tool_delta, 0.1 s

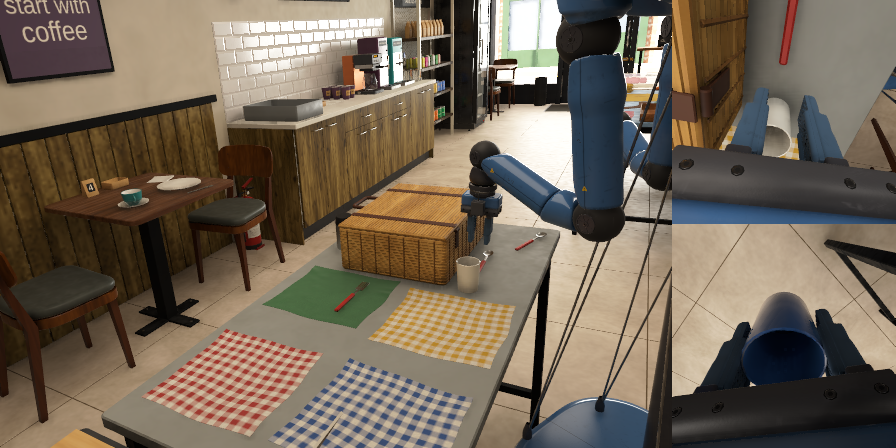R 863 547 1633, 0 100 0, -91 0 -41, 59. L 342 534 1274, -4 100 2, 87 4 -49, 31. Base. Camera 1451, -3 34 94, 100 7 0

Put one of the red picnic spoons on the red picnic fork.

R500500500500500500497 L546503507501500498500 B500500500
